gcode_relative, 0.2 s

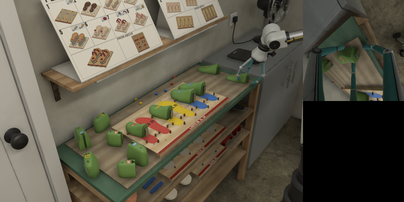R 503 -524 32, 34 -2 -94, -43 89 -17, 69, tips 0 -41 199, 36 20 200, -35 20 200. Base. Camera -86 848 785, 59 -61 -53, -74 -67 -5

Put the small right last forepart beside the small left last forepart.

G91 G1 X0.0 Y0.0 Z0.0 A0.0 B0.0 C0.0 S67.8
M100 (thumb) 0.0 1.1 -0.3
M100 (index) -1.4 -0.9 0.0
M100 (middle) 1.5 -0.4 0.0
